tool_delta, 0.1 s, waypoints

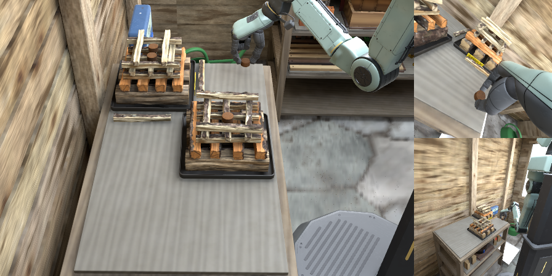R 130 943 1365, 0 100 0, -100 0 1, 12, tips 19 33 149, 21 77 150, 8 52 80, -13 49 71. Base. Camera 1015, 1 69 73, 100 -1 0

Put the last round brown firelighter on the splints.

R559512455500500500488t501513497i502488497m500501497r500501497
